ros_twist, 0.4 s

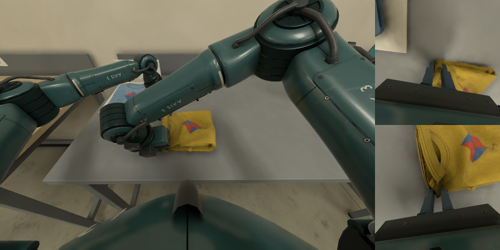R 365 85 19, 36 -22 -90, 2 -97 24, 17. L 545 88 18, -3 -23 -97, 1 -97 23, 18. Base. Head 0 45. Camera 110 0 380, 71 0 -71, 0 -100 0

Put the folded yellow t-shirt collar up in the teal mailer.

right_twist: {linear: {x: 0.001, y: -0.010, z: 0.003}, angular: {x: -0.05, y: 0.00, z: 0.00}}
right_gripper: {position: 0.012}
left_twist: {linear: {x: 0.000, y: -0.009, z: 0.000}, angular: {x: -0.06, y: 0.02, z: 0.00}}
left_gripper: {position: 0.012}
cmd_vel: {linear: {x: 0.000, y: 0.000}, angular: {z: 0.000}}
head: {pan: 0.00, tilt: 0.00}
